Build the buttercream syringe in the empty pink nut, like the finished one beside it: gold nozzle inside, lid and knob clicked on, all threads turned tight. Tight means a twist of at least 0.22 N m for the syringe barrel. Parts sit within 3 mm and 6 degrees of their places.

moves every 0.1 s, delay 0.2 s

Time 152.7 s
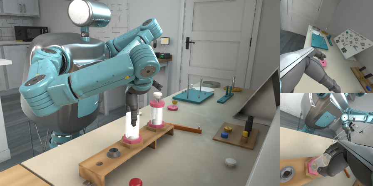C515 R497564421500600500483500599041t516519625i524574625m506574625e438539397 L520563519569543442446479419096t515512623i521394624m504394625e516496557

R500500500500502501500t501521495i499490498m500492497
R500500500500511500500e490496496
R500501500500522500500t501520495i499488497m500490497
R500500500500535500500
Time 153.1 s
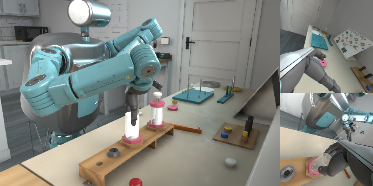C515 R497565421500600500485500599037t516521624i524574625m506573625e439539397 L520563519569543442446479419096t515512623i521394624m504394625e516496557

R500500500500544500500i499488498
R500500500500549500500t502521495i499489498
R500500499500550500500
R500501499500550499500
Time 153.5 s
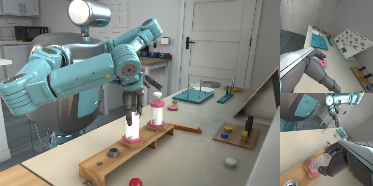C515 R497565421499600499538501592037t515521624i524573625m506573625e426537393 L520563519569543442446479419096t515512623i521394624m504394625e516496557

R500501499500550499500
R500500500501550500500
R501501500501550500500
R501501500501550500500
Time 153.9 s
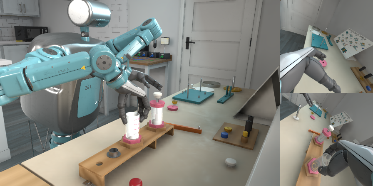C515 R497565420499600499590501543037t515521624i524573625m506573625e410533392 L520563519569543442446479419096t515512623i521394624m504394625e516496557

R500501499500550500500e514501499
R501501499500550500500t503521495m500491498
R501500499500550500500t503518496i499491498m500492498
R501500499500545500500t501507499i499496499m500497499
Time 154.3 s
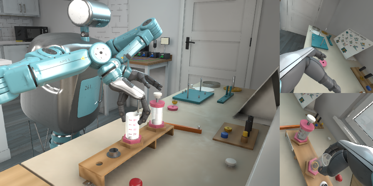C515 R497565420499600500596501472037t515521624i524573625m506573625e410532392 L520563519569543442446479419096t515512623i521394624m504394625e516496557

R500501499500536500500t499500500i500501500m500501500
R500501500499522500500t500499500
Rt500499500i500502500m500502500
R500500500500492501500t501499500i500503500m500502500
